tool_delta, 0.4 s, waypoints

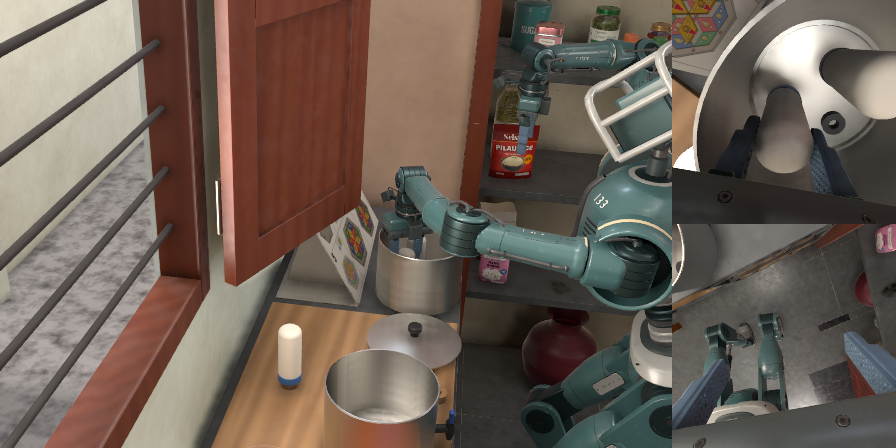R 487 736 1857, 0 100 0, 35 0 94, 110. L 195 972 1669, 0 100 0, 94 0 34, 46. Base. Camera 1092, 1 47 88, 100 -3 0

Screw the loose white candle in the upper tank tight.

R500500500 L500500500500500496512 B500500500
